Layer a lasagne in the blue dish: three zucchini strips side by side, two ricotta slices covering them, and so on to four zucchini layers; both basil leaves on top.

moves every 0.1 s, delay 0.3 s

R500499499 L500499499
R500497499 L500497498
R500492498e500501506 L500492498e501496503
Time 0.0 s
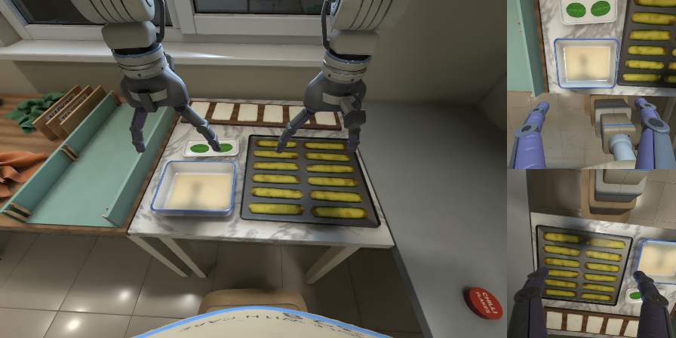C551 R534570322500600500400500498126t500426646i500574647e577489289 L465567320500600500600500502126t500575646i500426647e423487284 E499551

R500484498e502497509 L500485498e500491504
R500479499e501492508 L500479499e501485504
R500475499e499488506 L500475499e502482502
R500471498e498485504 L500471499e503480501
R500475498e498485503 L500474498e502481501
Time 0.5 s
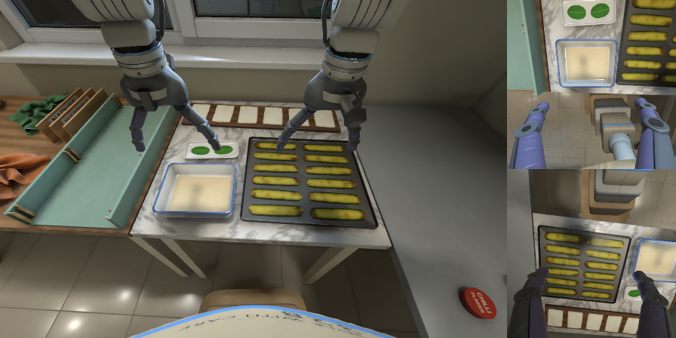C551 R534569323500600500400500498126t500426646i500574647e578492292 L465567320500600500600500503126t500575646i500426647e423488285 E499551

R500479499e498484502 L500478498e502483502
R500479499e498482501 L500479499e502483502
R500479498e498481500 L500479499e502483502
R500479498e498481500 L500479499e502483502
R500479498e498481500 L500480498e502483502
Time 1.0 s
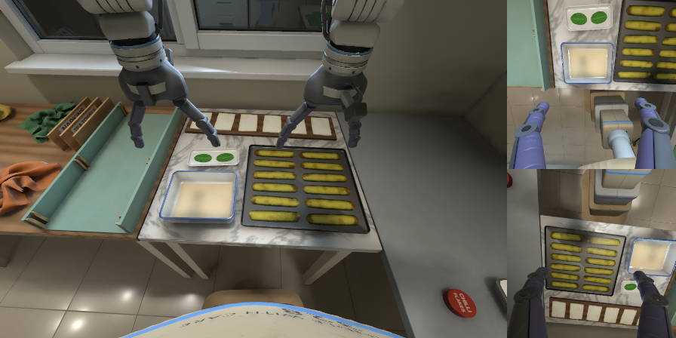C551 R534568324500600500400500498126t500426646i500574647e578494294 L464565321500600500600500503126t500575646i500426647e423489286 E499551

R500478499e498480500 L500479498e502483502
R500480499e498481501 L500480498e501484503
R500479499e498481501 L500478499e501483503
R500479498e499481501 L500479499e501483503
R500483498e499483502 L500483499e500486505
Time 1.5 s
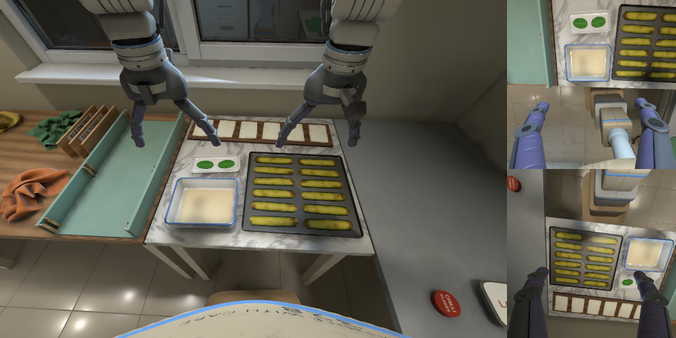C551 R534568324500600500400500498126t500426646i500574647e577494294 L465565322500600500600500502126t500575646i500426647e423490287 E499551

R500490498e499489503 L500490498e500492506
Le501499504
hold
hold
hold
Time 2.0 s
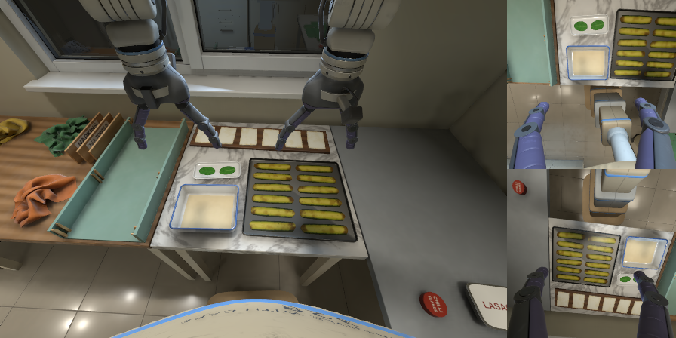C551 R533570324500600500400500498126t500426646i500574647e578496295 L465568322500600500600500502126t500575646i500426647e422493289 E499551

hold
B500500502
B502500509
B505500521
B508499534
R499499500 B510499546
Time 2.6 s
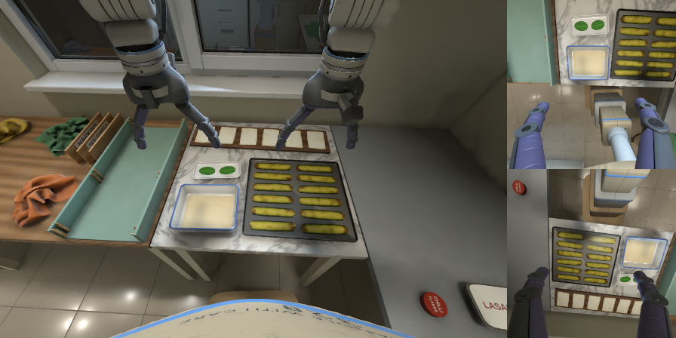C551 R534570324500600500400500498126t500426646i500574647e577495295 L464567322500600500600500503126t500575646i500426647e422493289 E499551

B512499556
B513499565
B515499572
B516500576
B517500578
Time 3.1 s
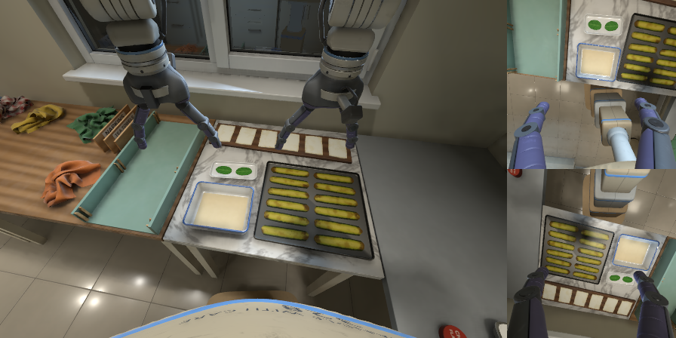C551 R533570324500600500400500498126t500426646i500574647e576495297 L464567322500600500600500503126t500575646i500426647e421493287 E499551

B517499577
B516499574
B515499569
B513499561
B511500551
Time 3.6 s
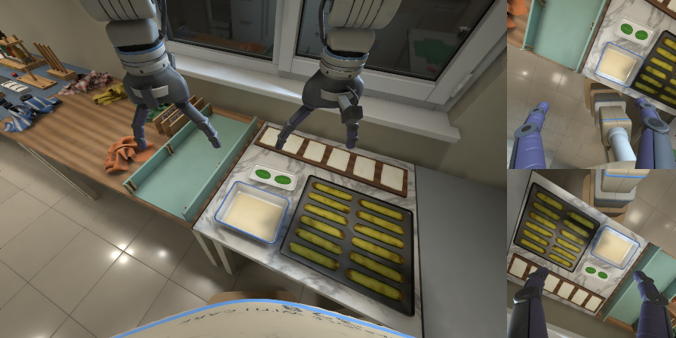C551 R534570324500600500400500498126t500426646i500574647e576495297 L464567322500600500600500503126t500575646i500426647e421493287 E499551

B509500542
B507499530
B503499516
hold
hold
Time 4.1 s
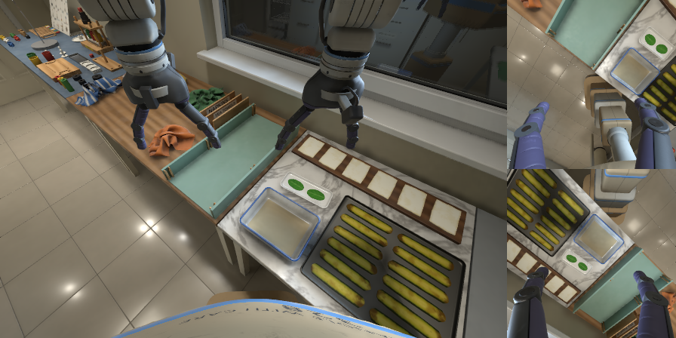C551 R534570324500600500400500498126t500426646i500574647e578495295 L465567322500600500600500502126t500575646i500426647e422493288 E499551

hold
hold
hold
E501505
E503520
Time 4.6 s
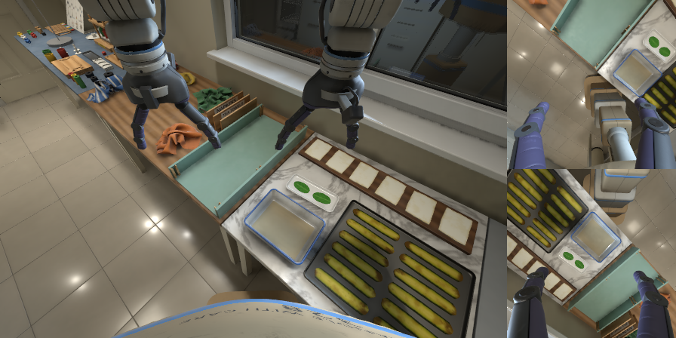C551 R534570324500600500400500498126t500426646i500574647e578495295 L464567322500600500600500503126t500575646i500426647e422493289 E499551

E505536
E505539
hold
hold
hold
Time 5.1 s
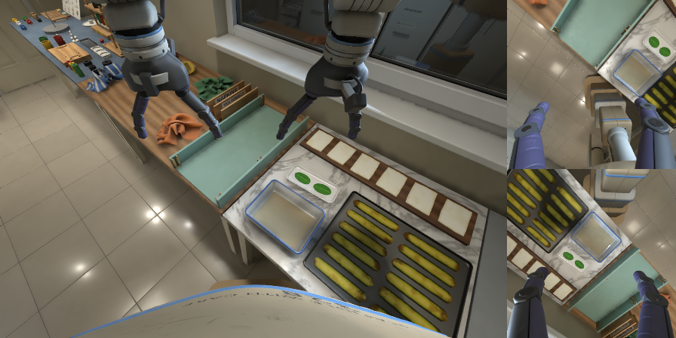C556 R535568325500600500400500499126t500426646i500574647e579494295 L466565324500600500600500501126t500575646i500426647e423491291 E499556

hold
hold
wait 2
R510508498501497500500t500509500i500491500e510501499 L490499498500494500500e493498498
R520519499501494501500t500512500i500488500e521500497 L479499497500488500500e484496494
R529528498501491502500t500511500i500489500e529502495 L475499497500485500500e481495492
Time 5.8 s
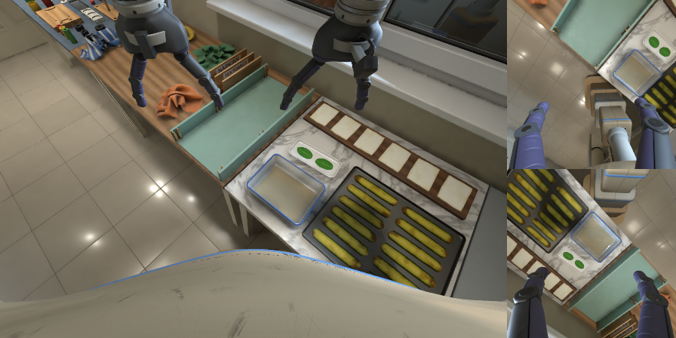C560 R536567326500600500400500500126t500426646i500574647e579492296 L466564326500600500600500500126t500575646i500426647e424490293 E500560

R534532498502490502500t500508499i500490499e533509497 L476499497500485500500e483495492
R538535498502489502500t500506500i500489500e535517499 L476500497500485500500e484495491
R539537499502489501500t500505500i500489500 L476500498500486500500e485495491
R538537498502489501500t500506500i500488500 L475499498500486501500e487495491
R538536498503488502500t500507500i500489500 L475499498500486501500e488495491
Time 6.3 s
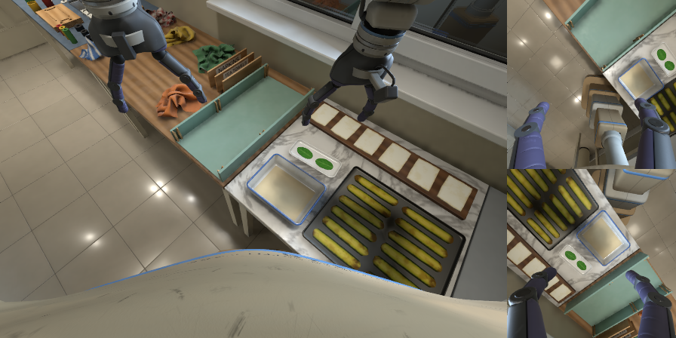C560 R549580326498600502401498486101t500440646i500558647e595496294 L456565325500600500597500523126t500575646i500426647e414487289 E500560

R539537498503488501500t500508500i500489500 L475499497500485500500e488496490
R539537499503489501500t500508500i500488500e530530493 L476499497500485500500e488497490
R538536499503489501500t500508500i500488500e530533491 L475500497500485500500e488499492
R538537499503488501500t500508500i500488500e528534489 L477500498500487500500
R538537499503488501500t500508500i500495500e525533487 L486499498500492501500
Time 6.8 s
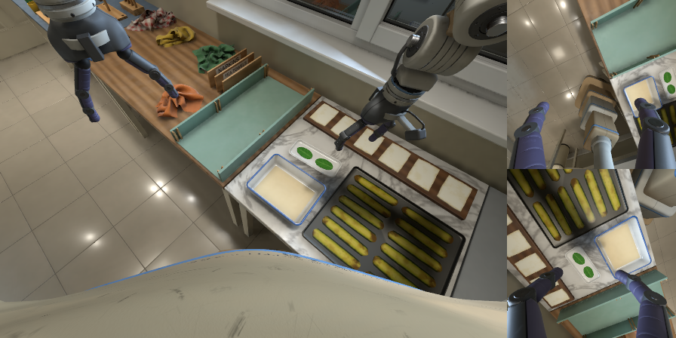C560 R570601326494600505407496464074t500450646i500541647e613509291 L442565324500600500587500549126t500575646i500426647e405484282 E500560

R539537498503488500500t500511500i500495500e522532486 L494499498
R538536499504489500500t500512500i500496500e518530486
R537537499504489501500t500504500i500498500e517528485
R535538499504488501500t500506499i500486497e511526488
R532540498503488500500t500504500i500499500e506528492
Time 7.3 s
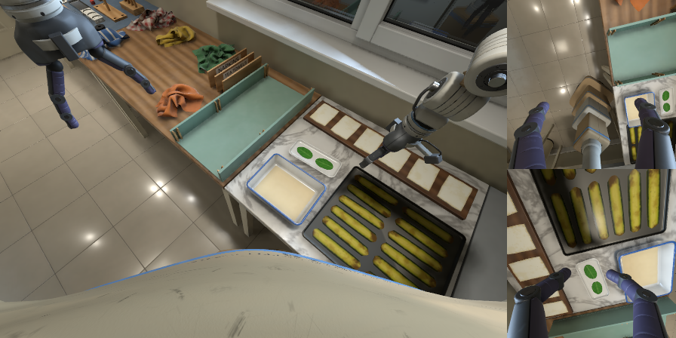C560 R590622326491599508417497445048t500464646i500529647e627526283 L434565324500600500579500562126t500575646i500426647e401484280 E500560

R525540499503490500500t500509498i500489497
R516538499504491500500t500502500i500505501
R507531499503494500500
R500521499
R498510500501499500500
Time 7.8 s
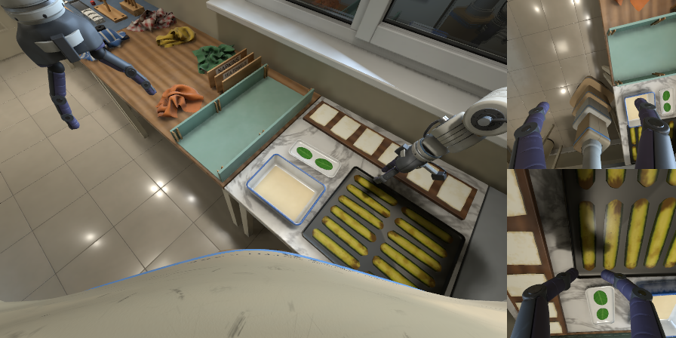C560 R607645326488599510429498429029t500475645i500520645e630541279 L434566324500600500579500562126t500575646i500426647e401485281 E500560

hold
hold
hold
hold
hold
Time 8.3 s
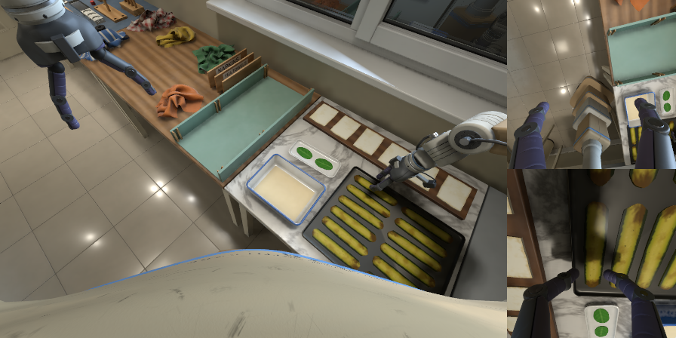C560 R608653326487598512433500426036t500473646i500526647e628544280 L434566324500600500579501562126t500575646i500426647e401485281 E500560

R498497499
L498498498
R498497498
hold
R499498499
hold
R499500499
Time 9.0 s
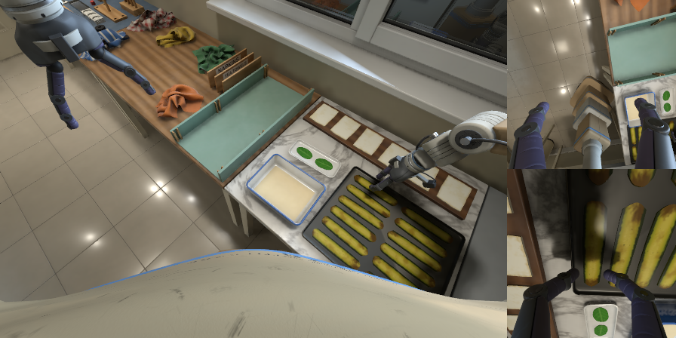C560 R608653326487598512433500426036t500473646i500526647e628544280 L434565324500600500579501562126t500575646i500426647e401485280 E500560

R497506499500501500500
R496511499
R496512499500501500500
R497511499
R498508499501501499500
R499505499
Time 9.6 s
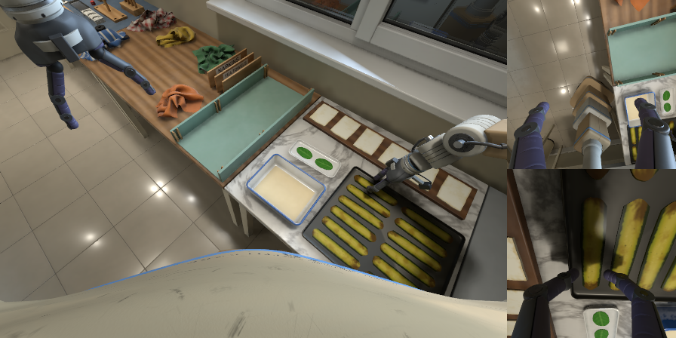C560 R607657326487598512432499427036t500473646i500526647e627547281 L434565324500600500579501562126t500575646i500426647e401485280 E500560

hold
R500500499500500500500
hold
Ri500501501
Rt500504500i500496500
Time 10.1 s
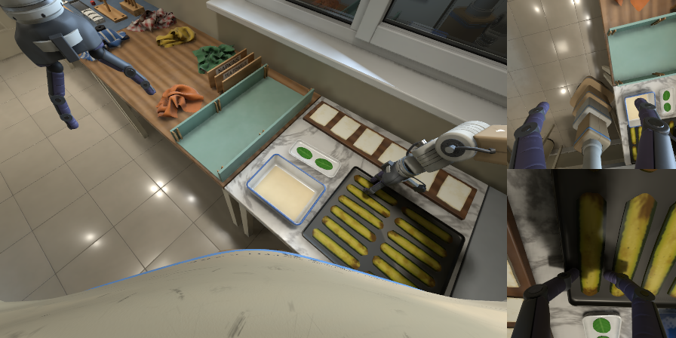C560 R607660327487598512431500428036t500473646i500526646e626549282 L434565324500600500579500562126t500575646i500426647e401485281 E500560

hold
Rt500504500
Rt500504500i500496500
Rt500504500i500496500
Rt500504500i500496500
Rt500504500i500496500
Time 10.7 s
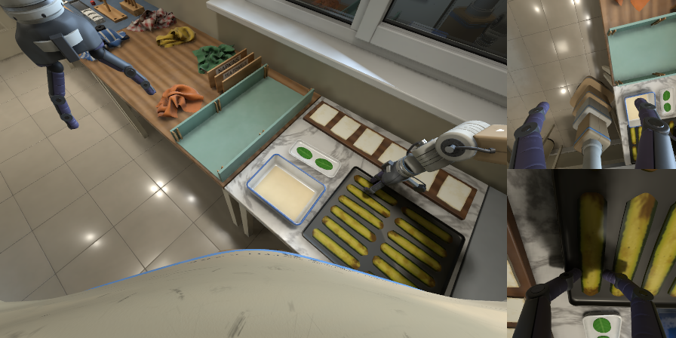C560 R607660327487598512431500428030t500477646i500524646e626549282 L434565324500600500579501562126t500575646i500426647e401485281 E500560

Ri500496500
hold
Rt500506498i500492498
Rt500509497i500487496
hold
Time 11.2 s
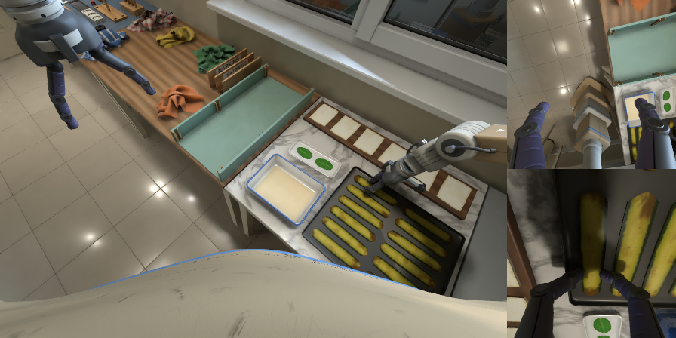C560 R607660327487598512431500428021t500481646i500519646e626549282 L434565324500600500579500562126t500575646i500426647e401485281 E500560

Ri500494498
Rt500502500i500498500
Rt500503500i500497499
Ri500496499
Rt500504499i500495498
R499498499t500504499i500494498
Rt500505499
Ri500493498
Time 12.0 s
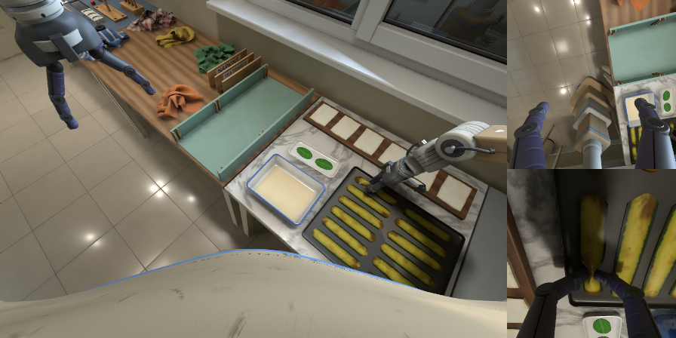C560 R606660327487598512431500428004t500490645i500510645e626549282 L434565324500600500579501562126t500575646i500426647e401485280 E500560

Rt500502499i500497499
Rt500502499i500496499
Rt500501500i500498500
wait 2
R498492500t500502499i500497499
R496484501t500503499i500496499
R494473504t500502499i500497499
R491465506
R484458511501499500500t500503499i500496499
R477457512501497500500t500504499i500495498
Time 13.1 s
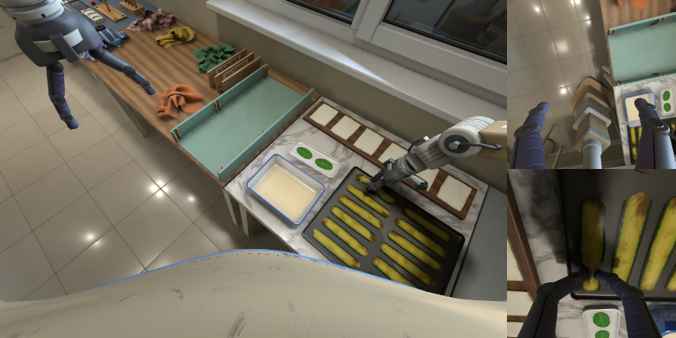C560 R605654327488598512431500428004t500489645i500510645e627545281 L434565324500600500579501562126t500575646i500426647e401485280 E500560

R465464505501496501500t500505499i500494498e494483510
R455476495501496501500t500506498i500492497e491489512
R451487486502496500500t500507497i500491496e491495510
R448493480503496501500t500506498i500492497e489499512
R449498477502496501500t500503499i500496499
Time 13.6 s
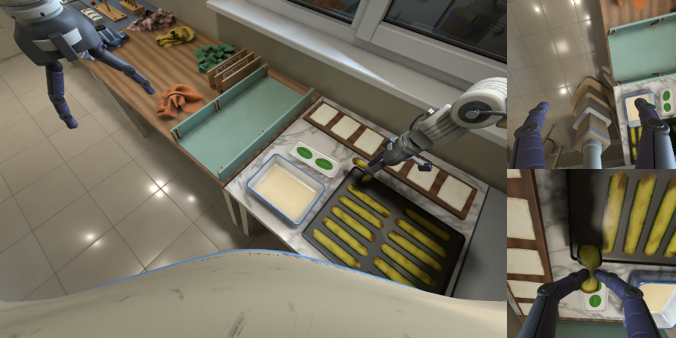C560 R591635331486598514435502424004t500490645i500510646e627535283 L434565324500600500579501562126t500575646i500426647e401484280 E500560

R450499477502495501500
R453498479502496501500
R458499480501497501500
R468499484501497501500
R475499488
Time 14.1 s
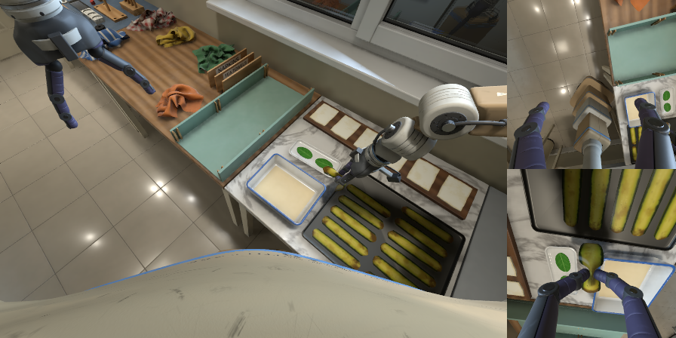C560 R564634320484597517441505420004t500490646i500511646e619537291 L434565324500600500579501562126t500575646i500426647e401484280 E500560

R487499493
R496499497
hold
hold
R500498499
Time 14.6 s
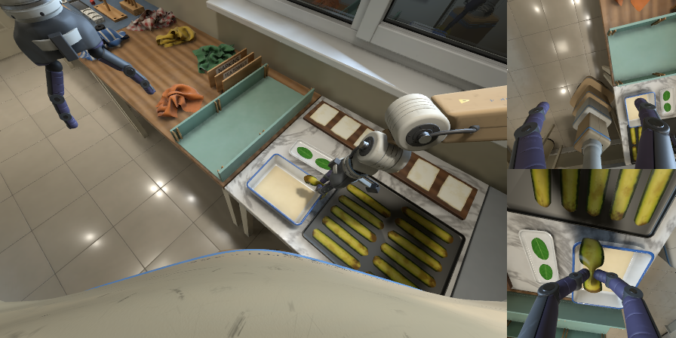C560 R553634315483597518443505418004t500490646i500511646e612539296 L434565324500600500579500562126t500575646i500426647e402484280 E500560

hold
hold
hold
hold
hold
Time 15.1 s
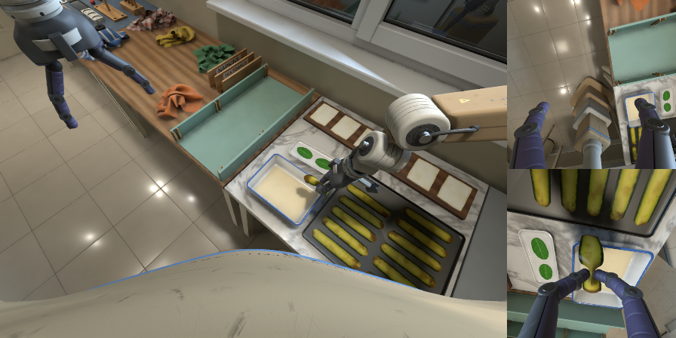C560 R553634315483597518443505418004t500490646i500511646e612539296 L434565324500600500579500562126t500575646i500426647e401484280 E500560

hold
R494504503
R488509508501500499500
R484513511e478507512
R481515512502500499500
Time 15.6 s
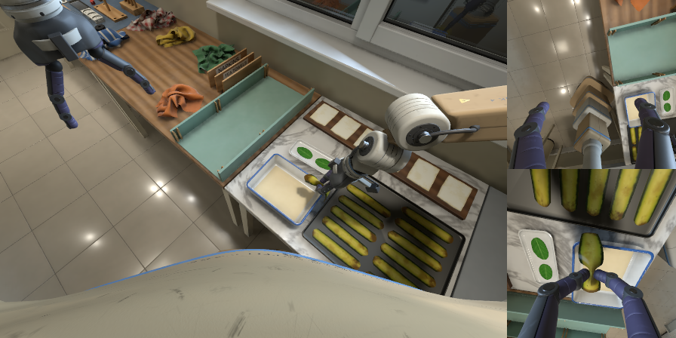C560 R552635316483597518443505418004t500490646i500511646e611540297 L434565324500600500579500562126t500575646i500426647e401484280 E500560

R480514513503500499500i500495498
R481515512t500505498i500493497
R481516512502500499500t500504498i500495498
R481516512503500498500i500494498
R481515512t500505498i500492497
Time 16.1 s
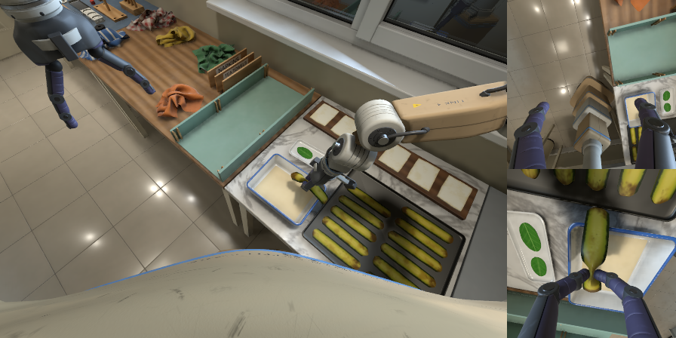C560 R543643323485597520443508418004t500490646i500510646e599545302 L434565324500600500579500562126t500575646i500426647e402484280 E500560

R483515511502501499500t500506498i500491497
R485514509t500507497i500490496
R489513507t500508496i500489495
R494512504t500507497i500491496
R498509501i500490496
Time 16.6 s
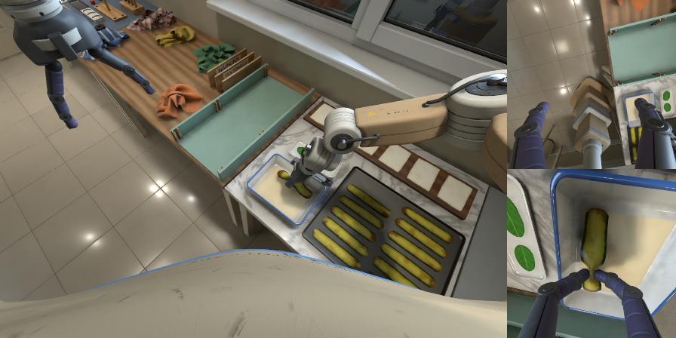C560 R533652330487596523442512419003t500490646i500510646e586552304 L434565324500600500579500562126t500575646i500426647e402484280 E500560

R499505499t500504498i500494497
Rt500499500i500500499
Rt500495501i500505501
Rt500495500i500505501
Rt500495500i500505501
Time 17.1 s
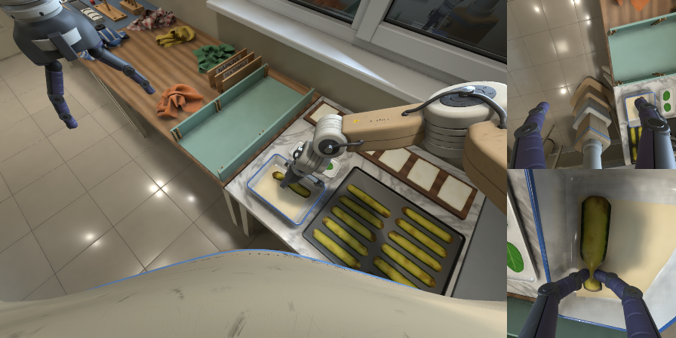C560 R531657331487596524442512419004t500490646i500510646e583556304 L434565324500600500579500562126t500575646i500426647e402484280 E500560

Rt500498500i500502501
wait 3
R501499499
R502499499
R502499498
hold
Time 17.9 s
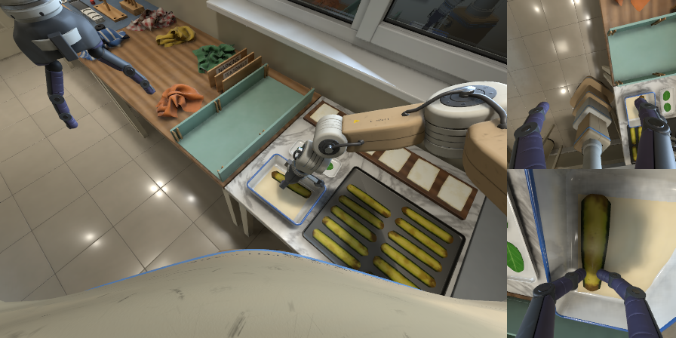C560 R531657331487596524442512419015t500484646i500515647e583556304 L434565324500600500579500562126t500575646i500426647e402484280 E500560

R501499499
hold
R501497498
R505486495
R511474491
R520466487e524475501
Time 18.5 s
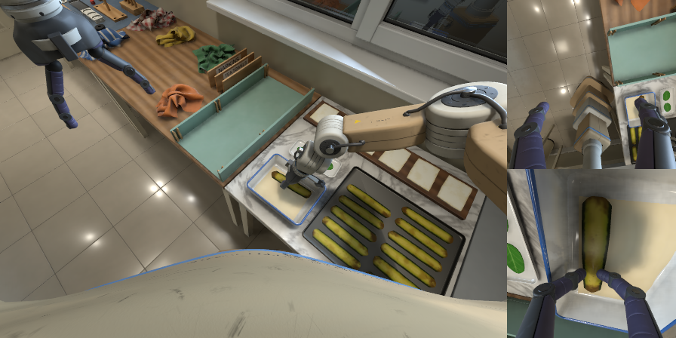C560 R532657331487596524442512419015t500484646i500515647e584556304 L434565324500600500579500562126t500575646i500426647e402484280 E500560

R530464485499501500500t500495500i500505500
R541473485497502500500t500489500i500511500
R549484487496503501500
R555495489496504501500
R556502491496504501500
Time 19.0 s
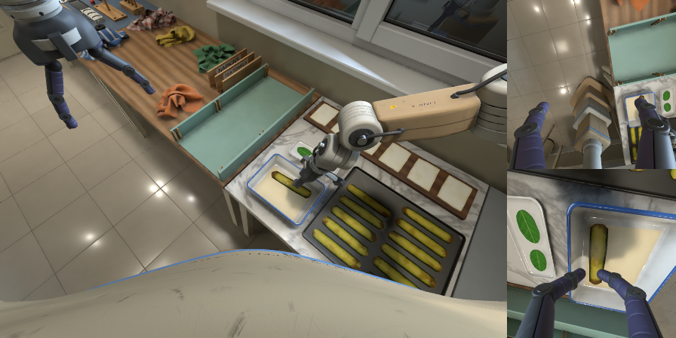C560 R545642325487597523441511420023t500479646i500519647e599544302 L434565324500600500579500562126t500575646i500426647e402484280 E500560

R556504491496504500500e538495473
R554504491496504500500e533494473
R553505491497504500500e530495472
R553506492497504500500
R548509493497503500500
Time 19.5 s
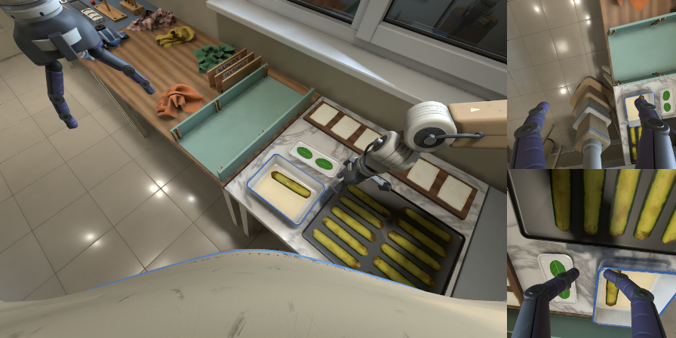C560 R574642320487598517435505424036t500473646i500526647e622541288 L434565324500600500579500562126t500575646i500426647e401484280 E500560

R541514493497503501500
R526518495498502500500
R512518497
R503510499500501499500
hold
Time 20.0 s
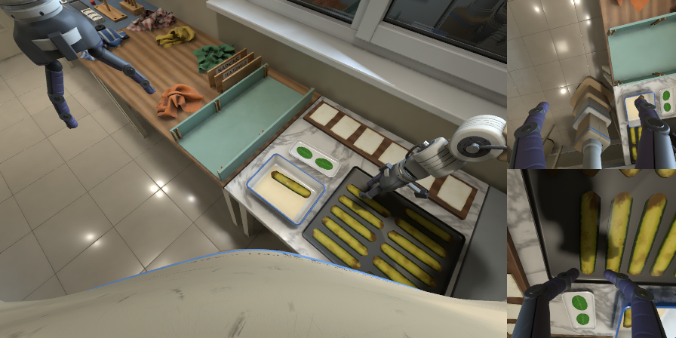C560 R597649317487598512431500427036t500473646i500526647e631542277 L434565324500600500579500562126t500575646i500426647e401484281 E500560

hold
L499499498
hold
hold
R498498499
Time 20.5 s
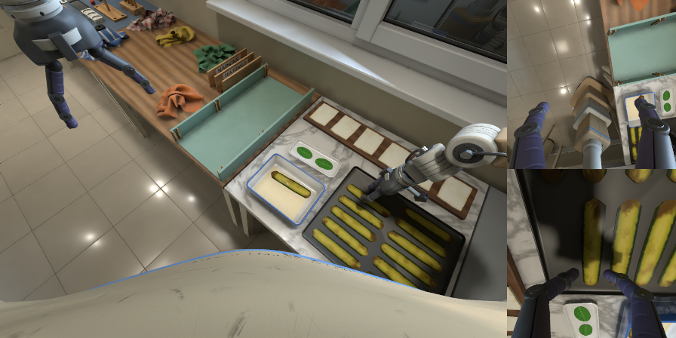C560 R598652316488599512431500428036t500473646i500526647e631544277 L434565324500600500579500562126t500575646i500426647e401484280 E500560

R497498500
hold
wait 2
R500505499
R500511499500501501500
R499512499
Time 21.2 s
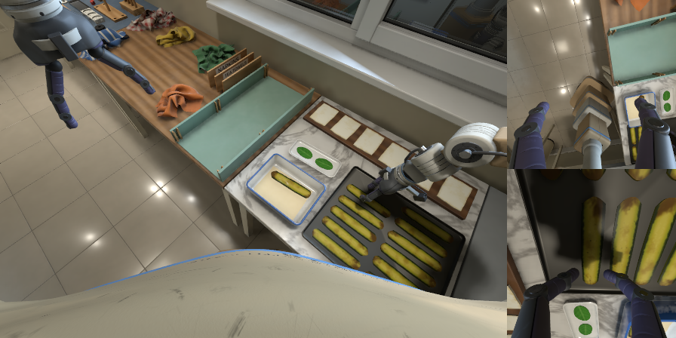C560 R597652317488599512431500428036t500473646i500526647e631544277 L434565324500600500579501562126t500575646i500426647e401484280 E500560

R499511500
R499509500
R499506499
hold
hold
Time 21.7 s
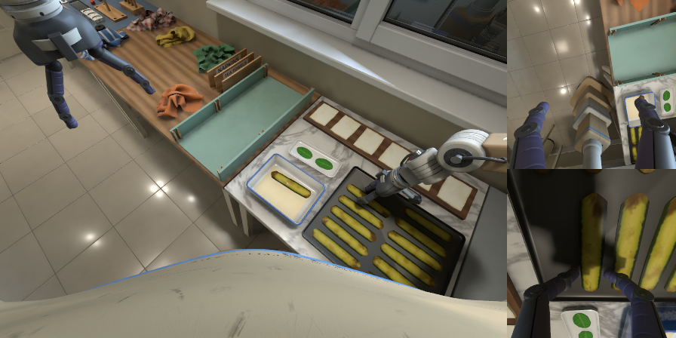C560 R597658317487598512430500429036t500473646i500526647e629548279 L434565324500600500579501562126t500575646i500426647e401484280 E500560

Ri500501500
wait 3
Rt500504500i500496500
hold
Rt500505500
Rt500505500i500496500
Ri500496500
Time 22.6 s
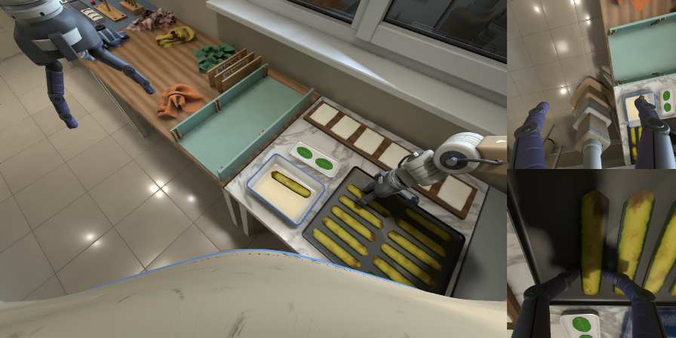C560 R597659317487598512430500429034t500475646i500525646e629548279 L434565324500600500579501562126t500575646i500426647e401484281 E500560

Rt500505500i500496500
Ri500496500
Rt500502500i500498500
Rt500505498i500493498
Rt500508497i500488496
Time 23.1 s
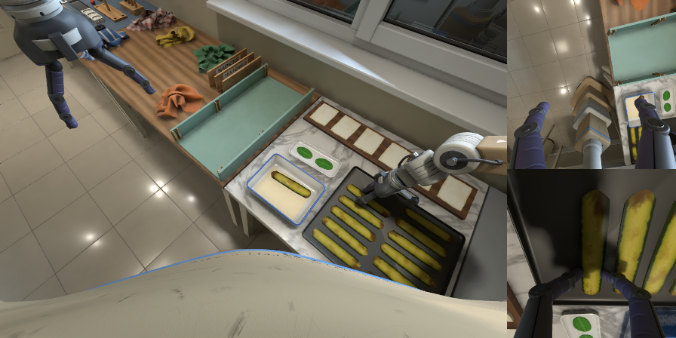C560 R597659317487598513430500429024t500480646i500521646e629548279 L434565324500600500579500562126t500575646i500426647e401484280 E500560

Rt500509497i500488496
Ri500491497
Rt500503500i500496499
Rt500500501i500500501
R499497499i500501501
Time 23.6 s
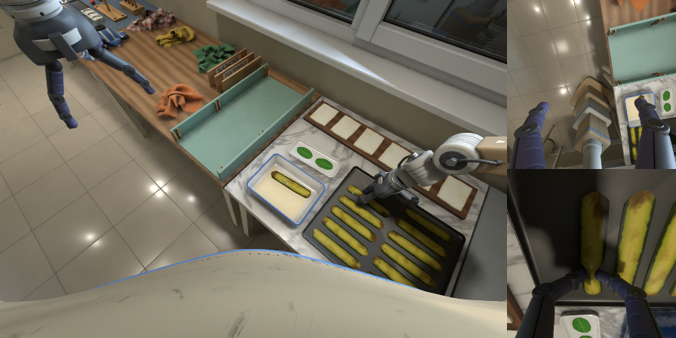C560 R597659317487598512430500429005t500488643i500510643e628548279 L434565324500600500579501562126t500575646i500426647e401484280 E500560

hold
Rt500501500i500499500
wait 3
Rt500501500
hold
hold
R499492500i500498500
R497485501t500501500
R494476503
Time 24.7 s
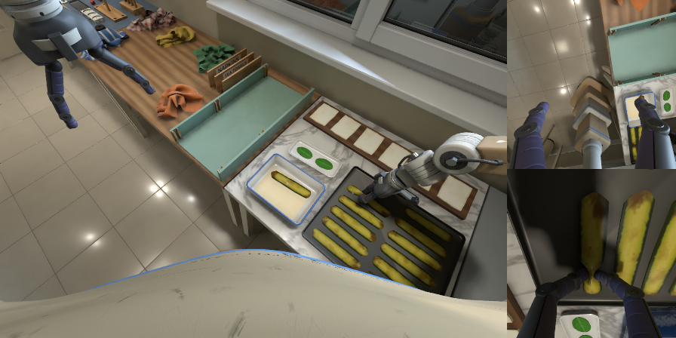C560 R597659317487598512430500429005t500489645i500511645e628548279 L434565324500600500579501562126t500575646i500426647e401484280 E500560

R492469505t500502500
R487461510t500503499i500497499
R481459512499499501500t500504499i500495499
R470464507499498502500t500505498i500494498
R461473498499498502500i500493497
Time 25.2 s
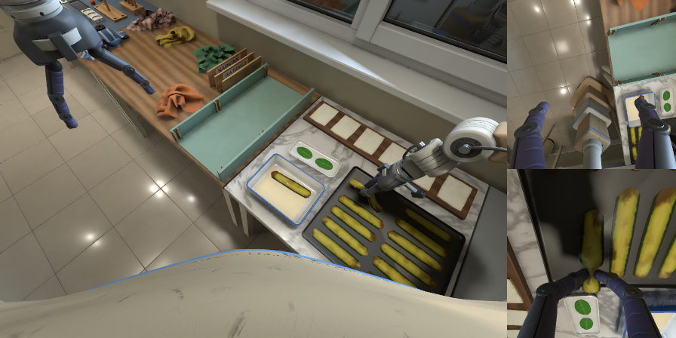C560 R594646320487598513430500429005t500489645i500510645e630541278 L434565324500600500579501562126t500575646i500426647e401484280 E500560

R456483488500498502500
R454491481500497502500t500504499i500495499e485498517
R454497477499497502500t500502499i500497499
R455499476499498503500
R454499475500498503500t500503499
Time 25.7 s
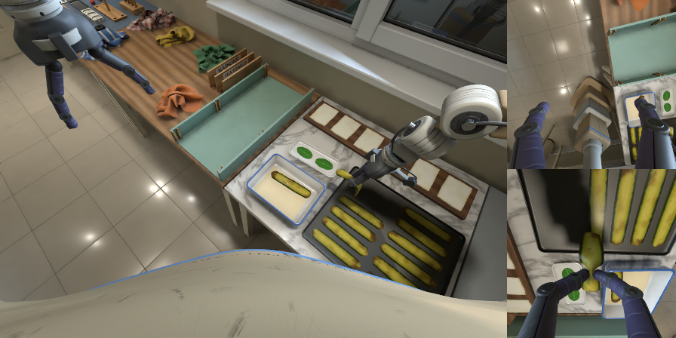C560 R573634317483598512433497426004t500490645i500510645e625537285 L434565324500600500579501562126t500575646i500426647e401484280 E500560

R455499475500498503500
R458498477500498502500
R464498480499498502500i500496499e472504518
R471499484
R479499488500499501500
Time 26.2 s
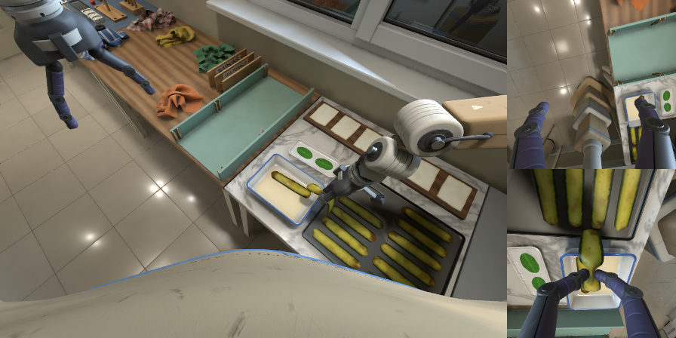C560 R550634305479597511436494424004t500490645i500510646e613541295 L434565324500600500579501562126t500575646i500426647e401484280 E500560

R489499493
R496499497500500501500
hold
hold
hold
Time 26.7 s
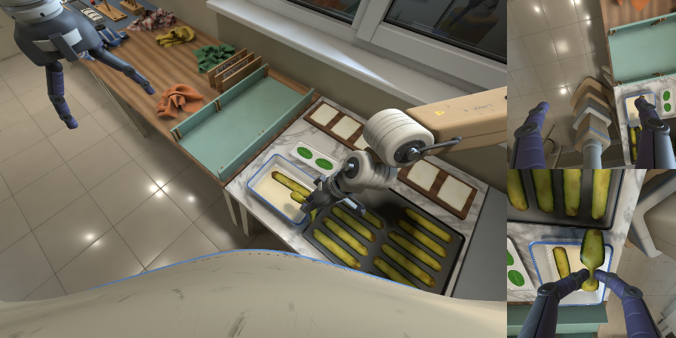C560 R540634300477597510437493423004t500490645i500510646e605543300 L434565324500600500579500562126t500575646i500426647e402484280 E500560

hold
R501499499
R502499499
hold
hold
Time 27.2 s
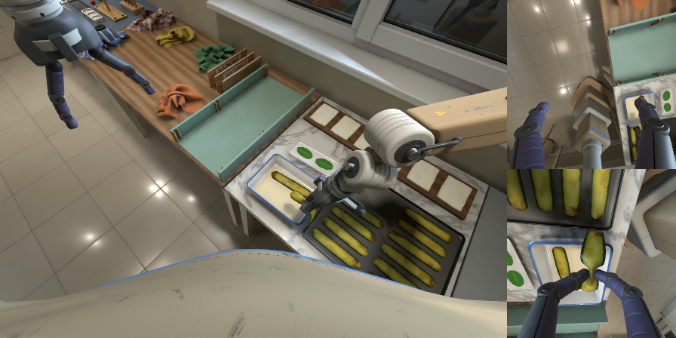C560 R541634300477597510437493423004t500490645i500510646e605543300 L434565324500600500579500562126t500575646i500426647e401485280 E500560

hold
hold
hold
hold
hold
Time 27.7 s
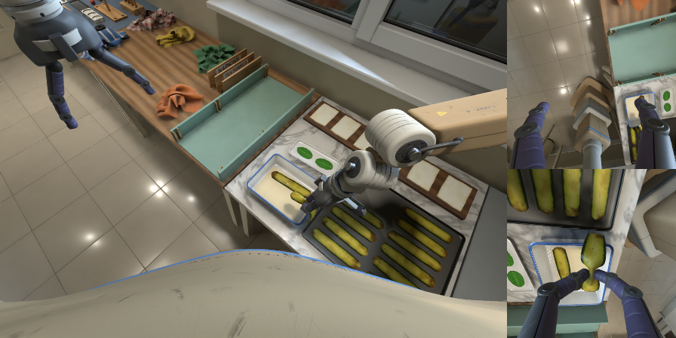C560 R541634300477597510437493423004t500490645i500510646e606543299 L434565324500600500579500562126t500575646i500426647e401485280 E500560

hold
hold
R494504504
R488509508
R484512512
